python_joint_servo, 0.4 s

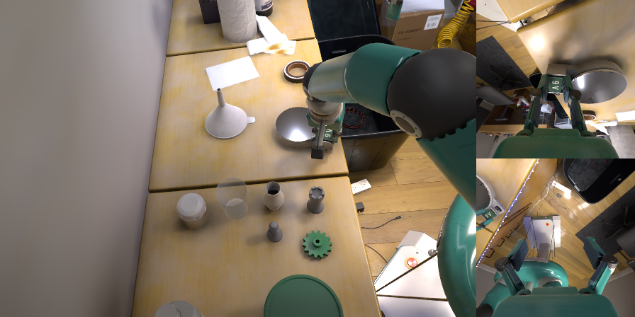R joints -10 28 79 -20 78 16, 524 -197 224, 0 0 -100, 0 -100 0, 96. L joints -10 41 100 -9 36 131, 520 73 39, 6 -26 -96, 91 41 -6, 25. Torso joints 538. Camera 244 546 735, 47 -34 -82, -72 -68 -13
right.servo_j([-0.180, 0.485, 1.381, -0.353, 1.354, 0.271])
right.gripper.move(0.096)
left.servo_j([-0.172, 0.722, 1.749, -0.160, 0.634, 2.287])
left.gripper.move(0.025)
torso.move(0.538)

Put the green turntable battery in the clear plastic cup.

right.servo_j([-0.180, 0.487, 1.378, -0.353, 1.356, 0.271])
left.servo_j([-0.119, 0.809, 1.555, 0.006, 0.891, 2.157])
left.gripper.move(0.000)
